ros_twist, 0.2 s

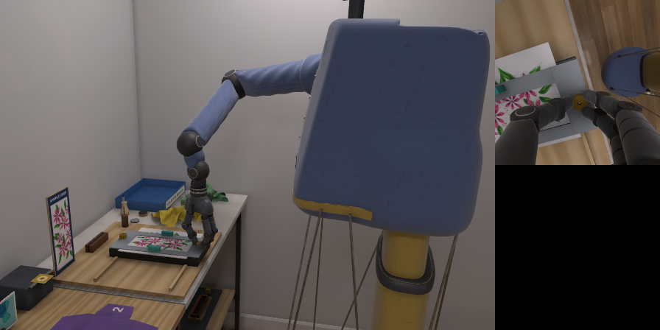R 550 -130 77, 0 0 -100, -97 25 0, 13, tips 0 -18 175, 15 18 177, -15 17 177. Base. Camera -33 1207 778, 28 -92 -27, -95 -30 2

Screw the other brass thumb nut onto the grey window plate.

twist: {linear: {x: -0.001, y: -0.006, z: -0.001}, angular: {x: 0.01, y: -0.03, z: -1.48}}
gripper: {position: 0.000}
thumb: {thumb_x: 0.000, thumb_y: 0.000, thumb_z: 0.000}
index: {index_x: 0.000, index_y: 0.000, index_z: 0.000}
middle: {middle_x: 0.000, middle_y: 0.000, middle_z: 0.000}
cmd_vel: {linear: {x: 0.000, y: 0.000}, angular: {z: 0.00}}
